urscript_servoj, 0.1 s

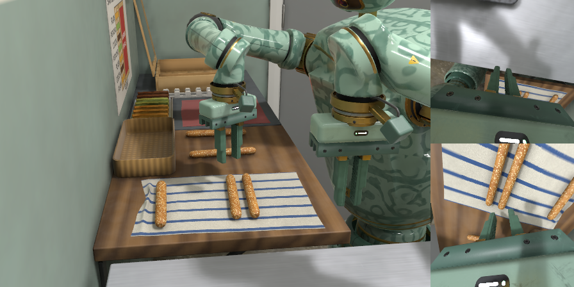R joints 123 9 -92 94 -109 107 -54, 489 26 65, 0 1 -100, 97 25 0, 27. L joints 129 74 -85 121 161 -139 -5, 434 344 122, 0 0 -100, 95 -30 0, 12. Torso joints 155. Base. Camera 810 809 448, -32 -86 -39, -93 36 -2
servoj([2.1517, 0.1543, -1.6082, 1.6400, -1.9081, 1.8739, -0.9419]) # right
rq_move(193) # right
servoj([2.2462, 1.2869, -1.4820, 2.1074, 2.8120, -2.4204, -0.0787]) # left
rq_move(226) # left
set_torso([0.155])
set_base([0.000, 0.000, 0.0000])

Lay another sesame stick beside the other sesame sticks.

servoj([2.1786, 0.2410, -1.6255, 1.7375, -1.8772, 1.8636, -1.1622]) # right
servoj([2.2468, 1.2867, -1.4824, 2.1077, 2.8123, -2.4212, -0.0777]) # left
set_base([0.000, 0.000, -0.0001])
